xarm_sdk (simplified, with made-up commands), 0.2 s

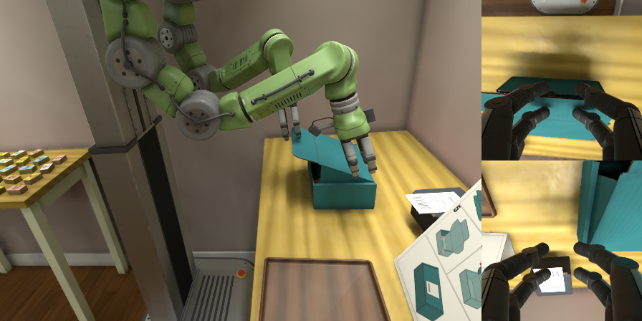R 539 -166 160, 28 0 -96, 0 100 0, 30, tips 18 -23 146, 18 23 147, -18 23 146, -18 -23 147. L 383 39 172, 14 -6 -99, 1 100 -6, 30, tips 18 23 147, 18 -23 146, -18 -23 147, -18 22 147. Base. Camera 366 -829 521, -15 88 -44, 99 12 -10
right.set_servo_cartesian([539.5, -165.6, 160.5, -179.9, 16.2, 179.9])
right.set_gripper_position(199)
right.move_thumb(18.5, -22.8, 146.5)
right.move_index(18.4, 22.7, 146.7)
right.move_middle(-18.4, 23.4, 146.5)
right.move_ring(-18.4, -22.9, 146.6)
left.set_servo_cartesian([383.5, 38.7, 172.3, -176.4, 8.3, -180.0])
left.set_gripper_position(200)
left.move_thumb(18.4, 23.0, 147.0)
left.move_index(18.4, -22.7, 146.4)
left.move_middle(-18.4, -23.2, 146.6)
left.move_ring(-18.4, 22.4, 147.0)
base.move(0.0, 0.0, 0.0)

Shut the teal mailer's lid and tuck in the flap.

right.set_servo_cartesian([582.2, -139.8, 150.6, -179.8, 12.9, 179.8])
right.set_gripper_position(202)
right.move_thumb(18.5, -23.1, 147.0)
right.move_index(18.4, 23.1, 146.8)
right.move_middle(-18.4, 23.3, 146.5)
right.move_ring(-18.4, -22.8, 146.6)
left.set_servo_cartesian([373.5, 38.7, 146.9, -176.2, 8.2, -179.9])
left.set_gripper_position(199)
left.move_thumb(18.4, 22.2, 146.8)
left.move_index(18.4, -22.4, 146.4)
left.move_middle(-18.4, -23.3, 146.6)
left.move_ring(-18.4, 23.2, 146.6)
